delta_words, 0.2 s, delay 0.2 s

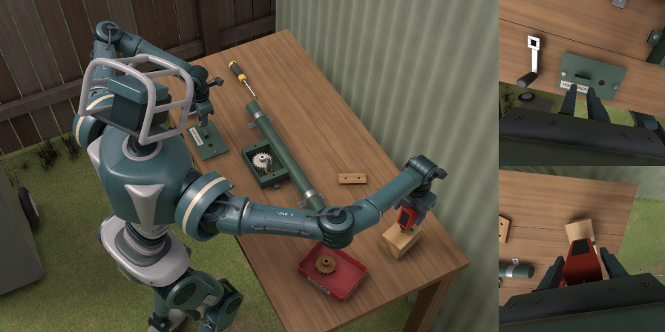R 415 1507 966, 0 100 -1, 69 0 -73, 66. L -205 1592 1413, 0 100 1, 45 1 -89, 20. Base. Camera 1678, -2 80 61, 100 3 0

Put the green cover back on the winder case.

R right 0 L down 12 cw 1 B500500500
